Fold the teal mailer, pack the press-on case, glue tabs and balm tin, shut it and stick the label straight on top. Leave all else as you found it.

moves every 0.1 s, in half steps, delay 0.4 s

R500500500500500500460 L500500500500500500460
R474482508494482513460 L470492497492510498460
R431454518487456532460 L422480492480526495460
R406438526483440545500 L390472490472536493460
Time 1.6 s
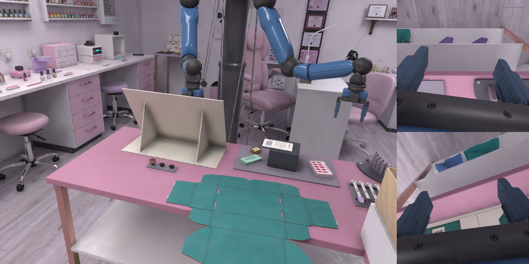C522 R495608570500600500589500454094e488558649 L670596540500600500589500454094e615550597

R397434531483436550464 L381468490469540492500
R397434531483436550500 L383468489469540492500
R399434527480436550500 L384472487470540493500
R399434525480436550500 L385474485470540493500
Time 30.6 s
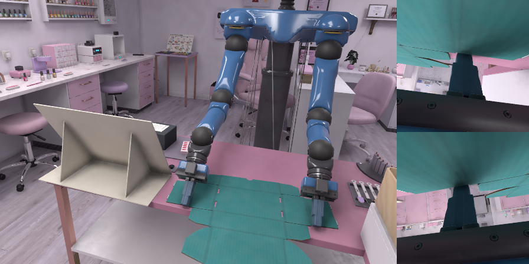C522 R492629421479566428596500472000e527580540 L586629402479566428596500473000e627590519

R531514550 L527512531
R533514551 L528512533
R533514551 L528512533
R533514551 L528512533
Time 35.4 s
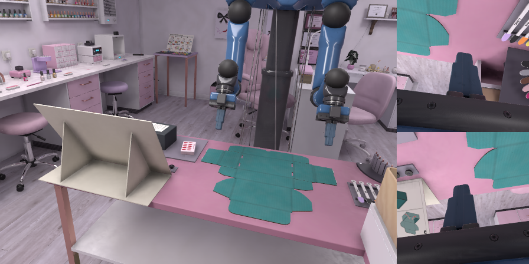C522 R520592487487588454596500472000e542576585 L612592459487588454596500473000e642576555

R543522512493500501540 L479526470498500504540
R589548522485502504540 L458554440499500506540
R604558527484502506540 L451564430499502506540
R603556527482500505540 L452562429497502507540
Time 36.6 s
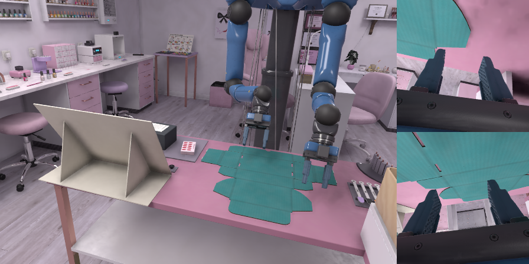C522 R560615497480574436596500471075e548580610 L593618432479585452595507471050e634566537

R507540503 L499512502500500500500
R500536500 L499510502
R499526502 L500508500
hold
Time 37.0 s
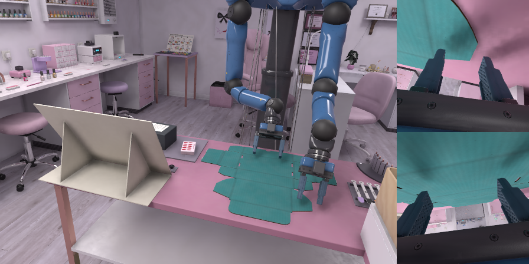C522 R574626501478568430596500471093e548580612 L590628428477584451595509471050e631561530

hold
R492526503505502498500
hold
hold
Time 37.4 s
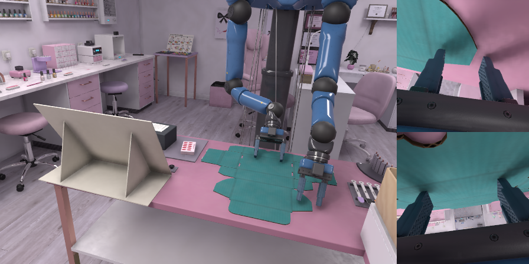C522 R575629500479567428596500471093e548580611 L590629428477584451595509471050e631560529

R494526504
hold
L500502496
L499504493
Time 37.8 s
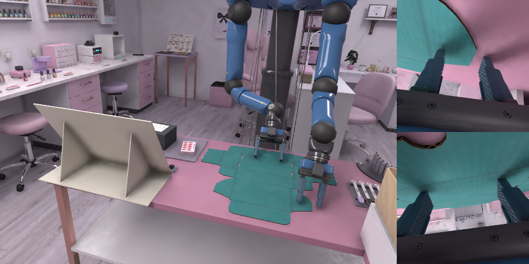C522 R575629500478566428596500471093e548580611 L590629428477584451595509471050e631560529

hold
hold
hold
L492502498
L484502501
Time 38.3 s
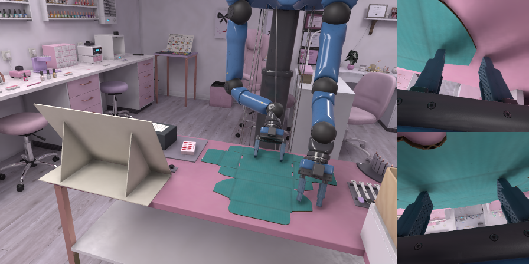C522 R575629501478566428596500471093e548580611 L590629428477584451595509471050e631560529

L482504500
L485504499
L487504500
L488506501
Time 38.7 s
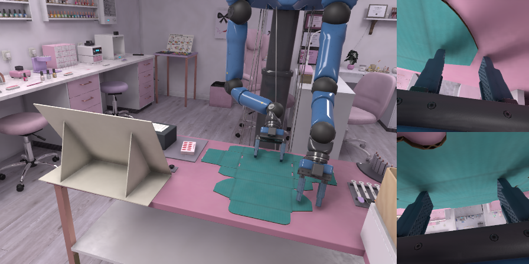C522 R575629501478566428596500471093e548580611 L589629428477584451595509471050e631560529

L489506499502500501500
L491504500
L493494501
L493484501
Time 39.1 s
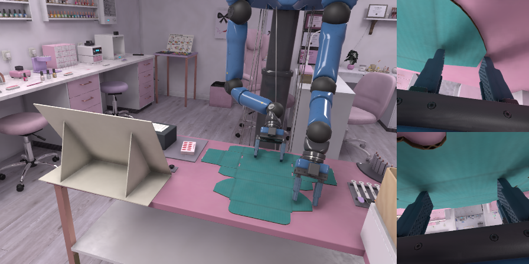C522 R575629501478566428596500471093e548580611 L587629429478584451595508471051e629560529

L495478502500500504500
L494474504498500510500
L493472506498502514500
L493470506500502520500
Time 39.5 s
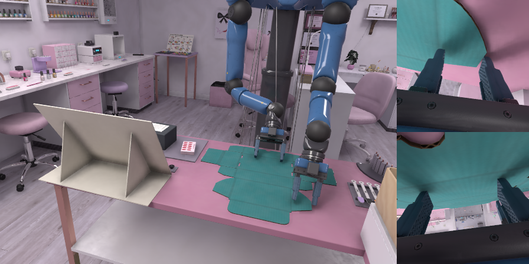C522 R575629500478566428596500471093e548580611 L586629429478584451595508471051e629560529

L493472506503502530500
L491474505504504542500
L494484504507504554500
L495492502508502563482
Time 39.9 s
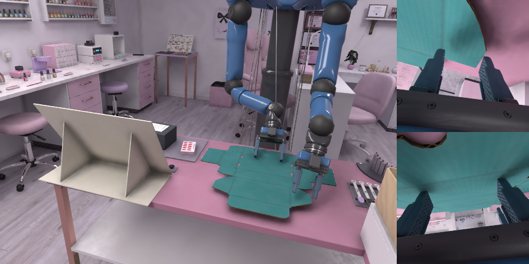C522 R575629500478566428596500471093e548580611 L586622430471582450594515470051e631563532

L495504506504500566500
L493512510501498563480
L489512515497500554500
L482508516487502545500
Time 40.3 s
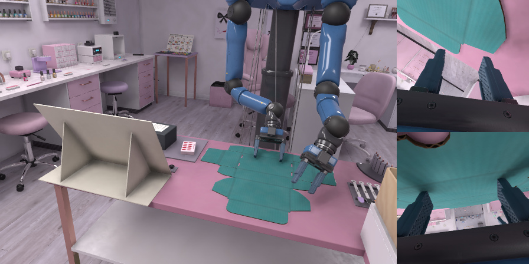C522 R575629501478566428596500471093e548580611 L584617432444569454583547470050e637565534

L487504509489500528500
hold
hold
L503506493502500477520
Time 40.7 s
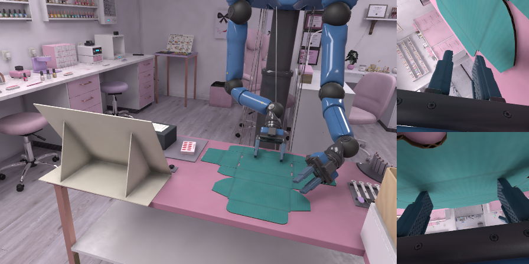C522 R575629501478566428596500471093e548580611 L582618435420538454555578469030e642566535

L509508486503500453500
L513508482501498443500
L518510482502496439500
L517510479503496437500
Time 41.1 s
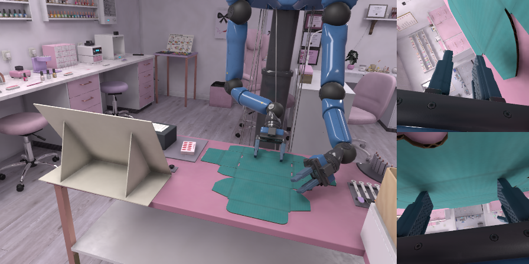C522 R575629501478566428596500471093e548580611 L581619436418532453550580466030e642566534

L517510477501496436500
L516514481501498441500
L515518483502498450500
L510528487502498463500
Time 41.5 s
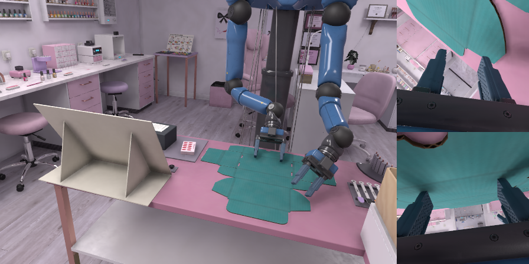C522 R575629501478566428596500471093e548580611 L584620433440563452580551468050e640567537

L505538494502498477500
L504534495501500489500
L500522496
L499516497
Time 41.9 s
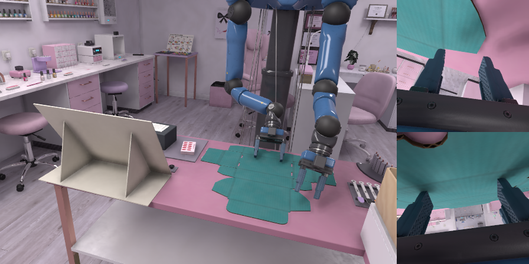C522 R575629501478566428596500471093e548580611 L588623429470582451594516470050e633563532

L498514499
L498512499
hold
hold
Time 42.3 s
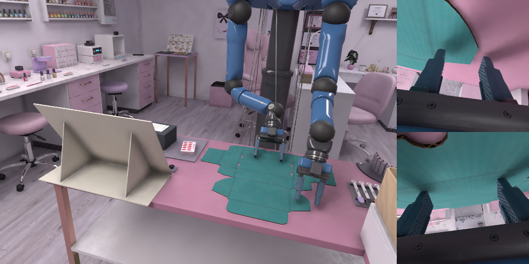C522 R575629501478566428596500471093e548580611 L588628428476584451595509470050e630560529

L494508499503500499500
L489508499505500498500
L485508499
L485508499
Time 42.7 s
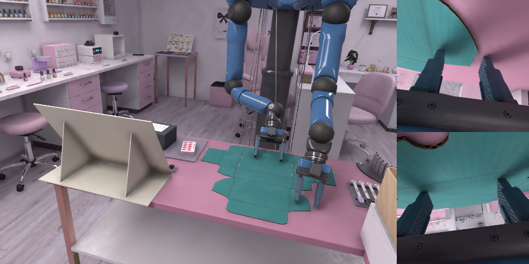C522 R575629501478566428596500471093e548580611 L588629429477584451595509470050e630560528

L487510498
L489510499
L487510500
L487510500
